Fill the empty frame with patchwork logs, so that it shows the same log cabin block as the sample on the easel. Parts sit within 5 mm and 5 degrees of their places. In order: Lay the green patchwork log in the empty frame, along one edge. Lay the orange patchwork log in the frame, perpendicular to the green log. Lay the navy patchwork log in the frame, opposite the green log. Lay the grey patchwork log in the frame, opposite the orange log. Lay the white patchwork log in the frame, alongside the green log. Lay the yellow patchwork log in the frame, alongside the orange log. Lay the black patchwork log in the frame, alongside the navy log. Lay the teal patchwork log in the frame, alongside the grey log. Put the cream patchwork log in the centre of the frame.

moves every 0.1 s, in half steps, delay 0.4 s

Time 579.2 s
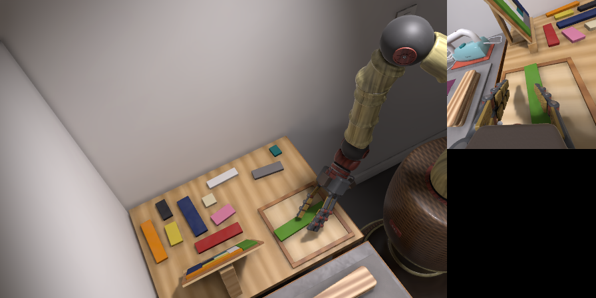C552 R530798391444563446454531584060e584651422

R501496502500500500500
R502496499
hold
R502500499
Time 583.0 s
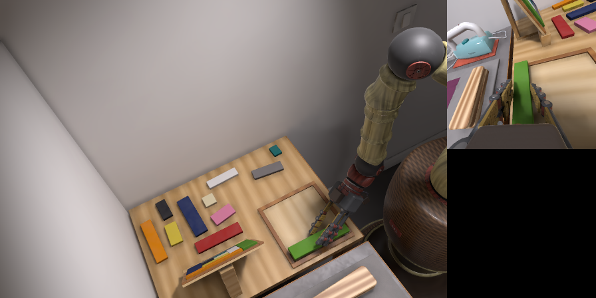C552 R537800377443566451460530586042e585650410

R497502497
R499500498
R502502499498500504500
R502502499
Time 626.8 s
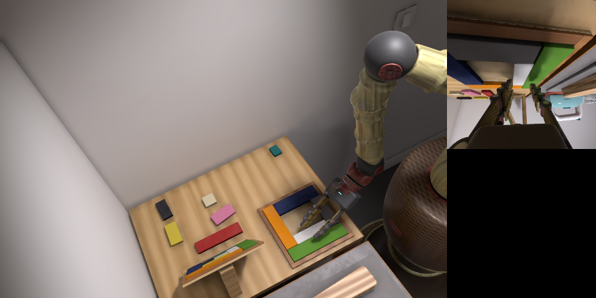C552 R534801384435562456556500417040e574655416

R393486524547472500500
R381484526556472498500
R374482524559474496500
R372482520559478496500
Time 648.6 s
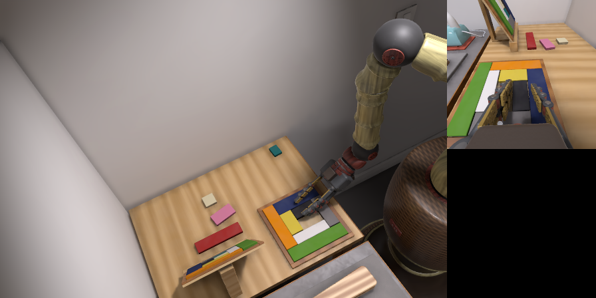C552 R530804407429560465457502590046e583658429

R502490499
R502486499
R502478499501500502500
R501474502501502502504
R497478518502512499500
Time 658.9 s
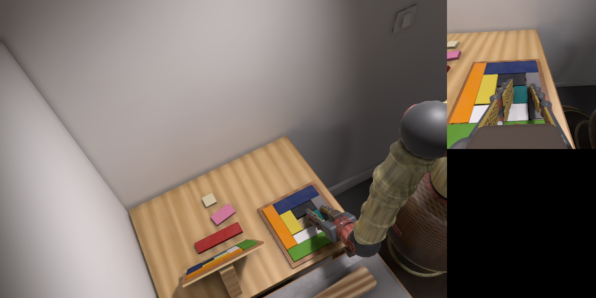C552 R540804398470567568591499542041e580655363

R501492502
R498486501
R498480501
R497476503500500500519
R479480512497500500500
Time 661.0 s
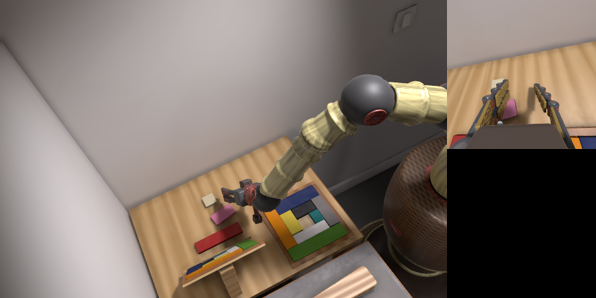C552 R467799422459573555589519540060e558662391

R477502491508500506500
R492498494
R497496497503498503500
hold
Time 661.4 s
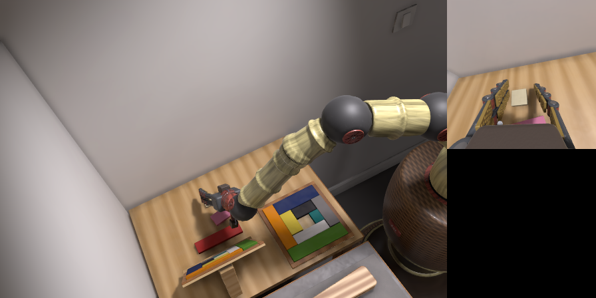C552 R448801423455565562588522542060e549675390

hold
hold
hold
R504496499
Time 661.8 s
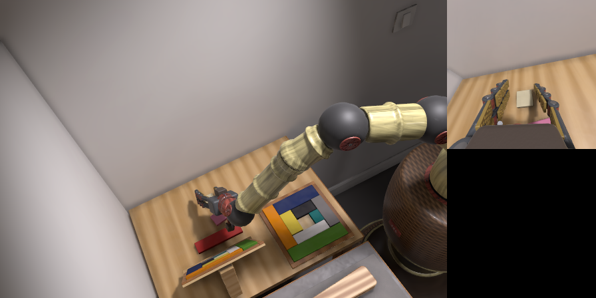C552 R446801422453562563587522543060e547678388

hold
hold
hold
R505508496499500498500
R506518492
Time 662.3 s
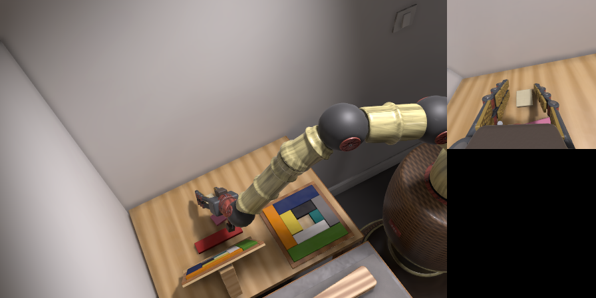C552 R446801422453562563587522543060e547679388

R506522495
R503518497500500500475
R503510500
R503504500
R503500500
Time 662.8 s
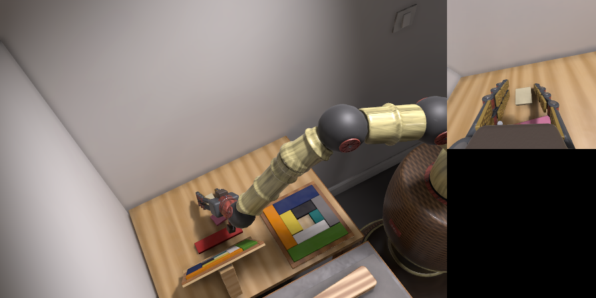C552 R446804421453562563588522543060e547680388

hold
hold
hold
hold
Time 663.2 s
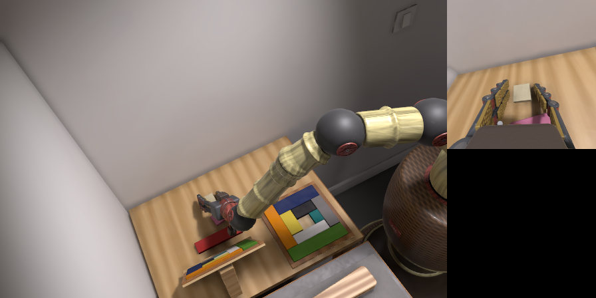C552 R447807421454562563588522543059e546682387

R503492500
R503484500
R502476499500500500490
R506470501
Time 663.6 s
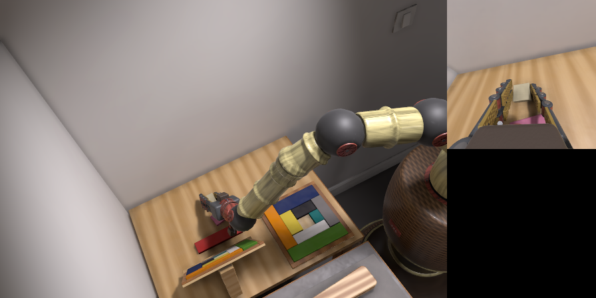C552 R447807421454562563588522543043e546682387

R520468509
R541468515
R567464518
R587462514499502498500
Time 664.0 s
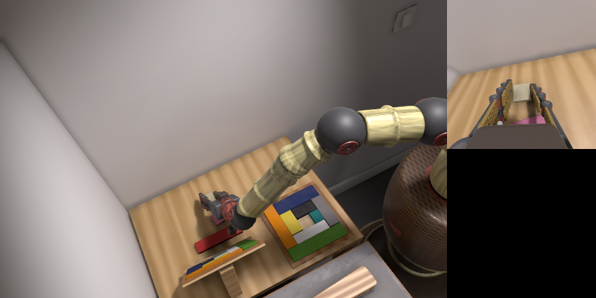C552 R447805421453562563588522543042e546681387

R607466500499506498500
R621474483502508499500
R627484465503508500500
R625494454503508500500
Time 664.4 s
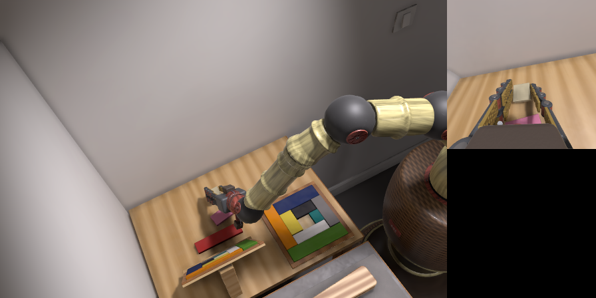C552 R455799423453562562587522544042e552671389

R622502446
R621506442502504499500
R619510440
R618514439499498498500
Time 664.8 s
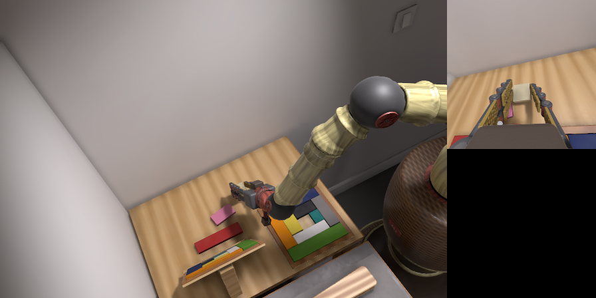C552 R480793420455562564589522541042e564659386

R608516442499496498500
R598516445497496497500
R578516453
R559514462499500498500
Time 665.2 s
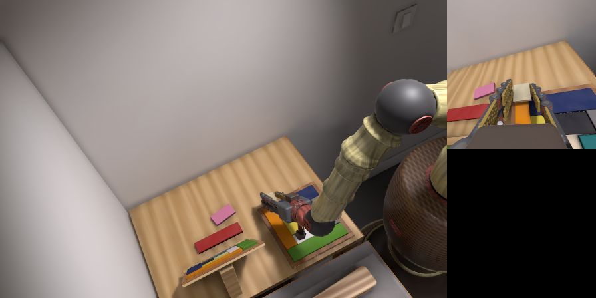C552 R506794408456561566589522539042e574654376

R539512475
R524506485
R511502494
hold
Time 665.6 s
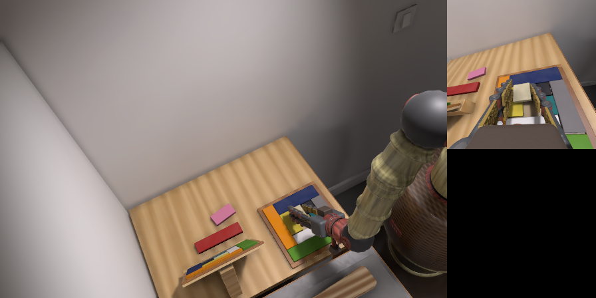C552 R527797396455562564588522541042e582653366

hold
hold
hold
hold
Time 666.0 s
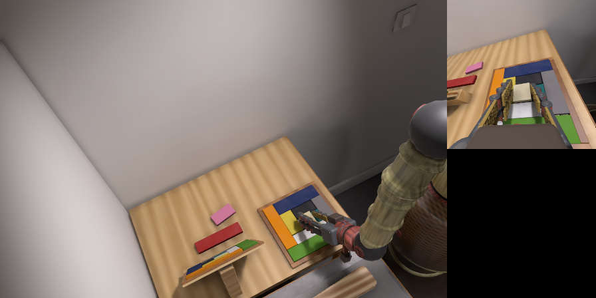C552 R532799392455562564588522541042e584654362

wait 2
R498508507493500498500
R495516512486500493500
R496506511485500491500
R498492507486500493500
R500492503490500498500
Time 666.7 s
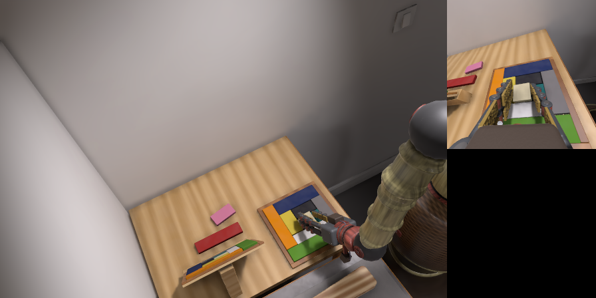C552 R532800392455563563589522541042e584654362

R501502502494502499500
R501506504
R498502504502500499500
R501500502509498505500
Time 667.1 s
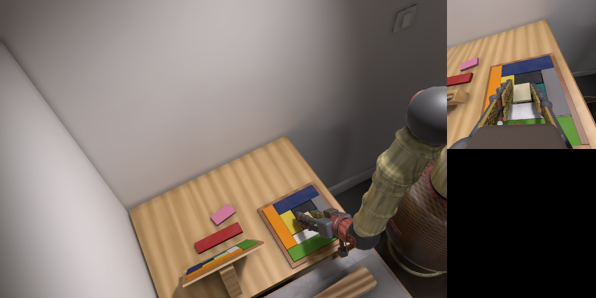C552 R531801394459571557590521539042e584651367

R503502497518500509500
R505502496518500509500
R503502497512500505510
R501498502505500503508
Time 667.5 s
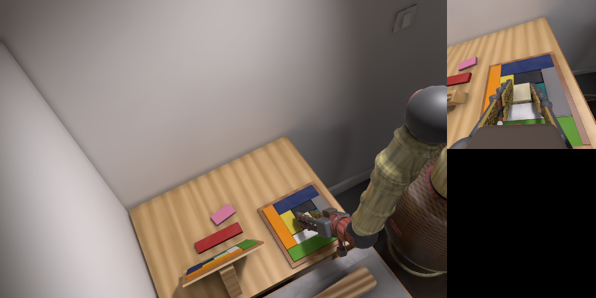C552 R531802394459571557590521538042e583651368

hold
hold
hold
hold
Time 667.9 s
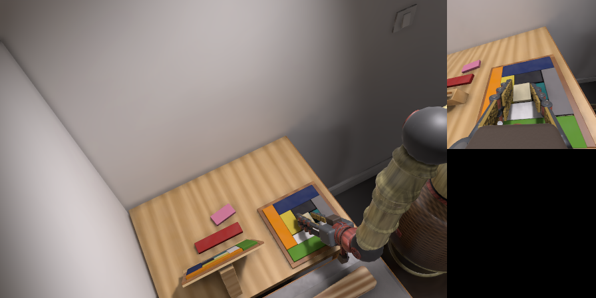C552 R531803393455562564589521541042e581657361

hold
hold
R503494503
R503488503
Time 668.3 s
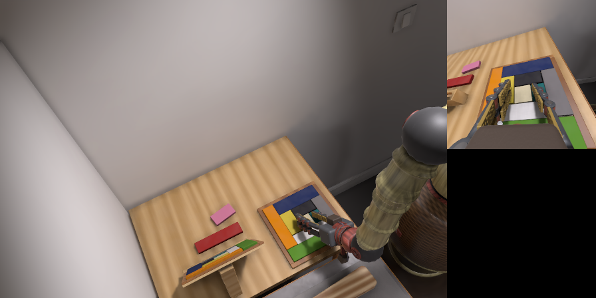C552 R531803393455562564589522541050e581658361

R500478503
R500470503499500498540
R496460501497500500540
R488448502494498502540
R477432501491498502540
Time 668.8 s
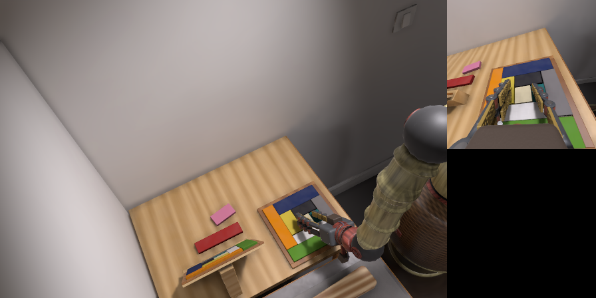C552 R532802393455562564589522541050e582657361

R467418498490496500540
R459408498489494499540
R459408498489492499540
R463420499490492500540
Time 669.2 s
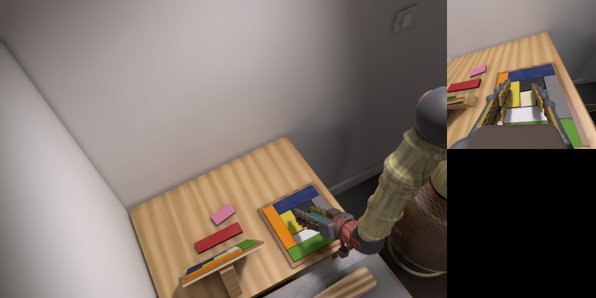C552 R530792393454564562588523541052e587649366

R472438500493494501540
R479460499497494500540
R486480499499496498535
R493492501
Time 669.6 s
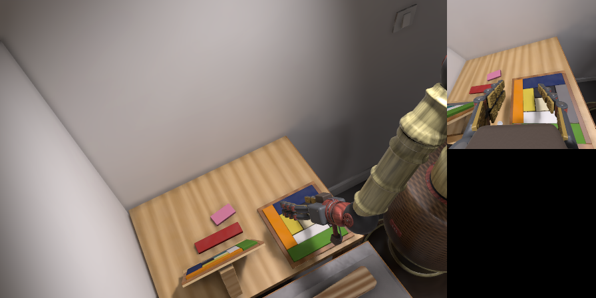C552 R521773392452569554586527543084e598635377

hold
hold
hold
hold
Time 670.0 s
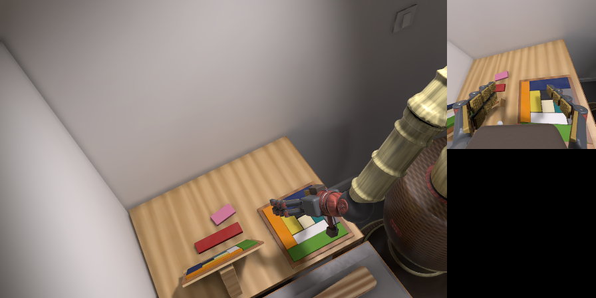C552 R516767391450571550585527546119e603630382

hold
hold
hold
hold
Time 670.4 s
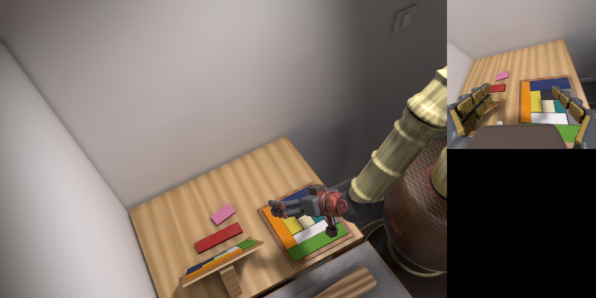C552 R516767391450571550585527546132e603630382

hold
hold
hold
hold
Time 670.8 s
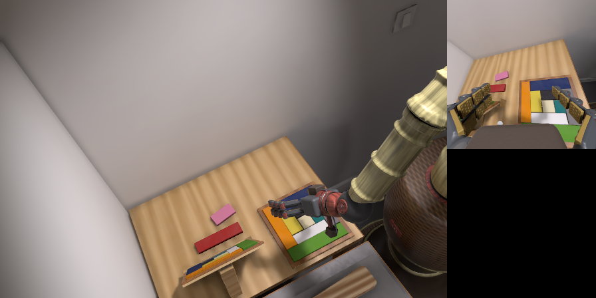C552 R516767391450571550585527546132e603630382

hold
hold
hold
hold
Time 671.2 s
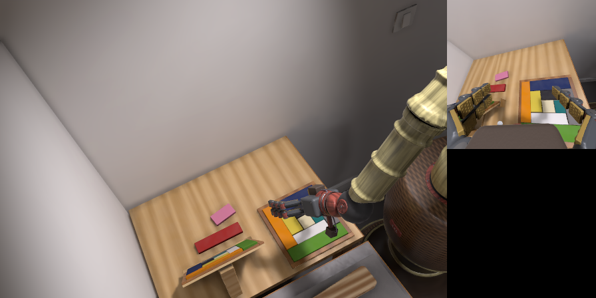C552 R516767391450571550585527546132e603630382

done
